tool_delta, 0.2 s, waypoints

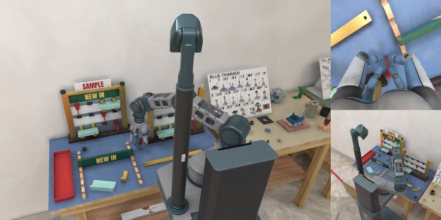R -126 1035 1219, 0 100 0, -60 0 80, 26, tips 0 -22 157, 23 0 157, 0 22 157, -23 0 157. Base. Camera 1096, 1 55 83, 100 -2 0

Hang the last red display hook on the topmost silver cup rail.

R500500507t500500500i499500500m500500500r500500500 B500500500
